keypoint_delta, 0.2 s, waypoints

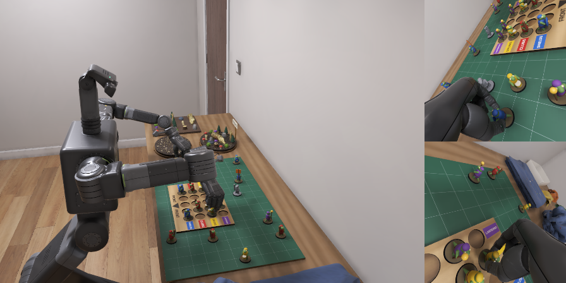R -5 829 1190, -14 99 -6, 65 5 -76, 6, tips 15 31 125, 16 58 126, 6 44 70, -10 41 61, -22 39 56. L -165 832 1608, 0 100 0, -86 0 51, 9, tips 15 -30 125, 15 -63 126, 6 -43 74, -10 -40 66, -22 -39 59. Base. Camera 875, 0 41 91, 100 1 0

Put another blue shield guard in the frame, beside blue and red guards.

R484503485528502518520502526t502504499i500496499m500500502r500500500l500500500 L499502499508501495494501504t500495499i501507499m500500499r500499499l500500500 B500500500
